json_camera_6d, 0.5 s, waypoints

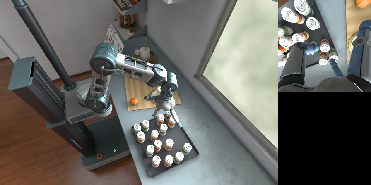R 137 119 818, 2 63 78, 75 -52 40, 54, tips 0 -36 157, 124 0 139, 0 36 158, -124 0 138. Base. Camera 1683, -2 -63 -78
{"arm": {"position": [0.137, 0.119, 0.818], "rotation": [-0.662, -0.577, 0.479, 0.750, -0.524, 0.404], "gripper": 0.054, "thumb": [0.000, -0.036, 0.157], "index": [0.124, 0.000, 0.139], "middle": [0.000, 0.036, 0.158], "ring": [-0.124, 0.000, 0.138]}, "base": [0.000, 0.000, 0.000]}

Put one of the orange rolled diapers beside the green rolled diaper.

{"arm": {"position": [0.172, 0.250, 0.732], "rotation": [-0.598, -0.616, 0.512, 0.801, -0.473, 0.367], "gripper": 0.053, "thumb": [0.000, -0.036, 0.157], "index": [0.124, 0.000, 0.138], "middle": [0.000, 0.036, 0.157], "ring": [-0.124, 0.000, 0.139]}, "base": [0.000, 0.000, 0.000]}
